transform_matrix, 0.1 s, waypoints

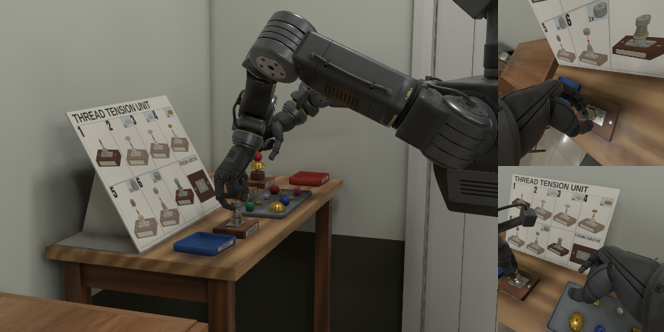R 588 -39 137, -12 54 -84, 98 21 0, 20, tips 13 17 104, 12 62 105, 5 37 62, -8 34 56, -18 33 50. L 545 135 68, -9 -24 -97, -32 -91 26, 25, tips 13 -20 104, 20 -58 106, 5 -58 106, -9 -34 55, -18 -33 50. Base. Camera -281 1354 409, 54 -83 -18, -84 -54 0
right matrix: -0.179 0.977 -0.118 0.588 0.816 0.215 0.537 -0.039 0.550 0.000 -0.835 0.137; gripper: 0.020; thumb: 0.013 0.017 0.104; index: 0.012 0.062 0.105; middle: 0.005 0.037 0.062; ring: -0.008 0.034 0.056; little: -0.018 0.033 0.050
left matrix: 0.942 -0.325 -0.088 0.545 -0.337 -0.909 -0.244 0.135 -0.001 0.260 -0.966 0.068; gripper: 0.025; thumb: 0.013 -0.020 0.104; index: 0.020 -0.058 0.106; middle: 0.005 -0.058 0.106; ring: -0.009 -0.034 0.055; little: -0.018 -0.033 0.050
base: 0.000 0.000 0.000

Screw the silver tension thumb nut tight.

right matrix: -0.186 0.975 -0.119 0.587 0.815 0.221 0.536 -0.039 0.549 0.003 -0.836 0.137; gripper: 0.019; middle: 0.005 0.036 0.062
left matrix: 0.940 -0.329 -0.093 0.545 -0.342 -0.908 -0.241 0.135 -0.005 0.258 -0.966 0.068; gripper: 0.020; thumb: 0.013 -0.024 0.105; index: 0.020 -0.052 0.106; middle: 0.005 -0.052 0.106
